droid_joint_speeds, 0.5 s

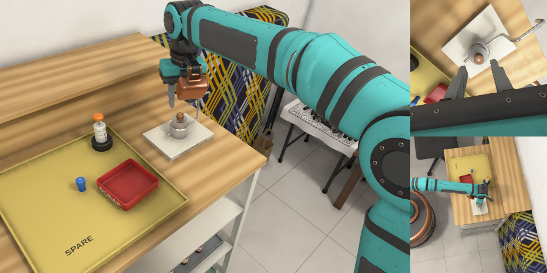R joints 27 11 90 0 79 -167, 691 -321 933, 0 0 -100, -65 -76 0, 42. Camera 311 295 1438, 33 -68 -65, -86 -50 10

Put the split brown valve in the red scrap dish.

[0.00, 0.01, 0.13, 0.00, -0.15, 0.00, 0.62]
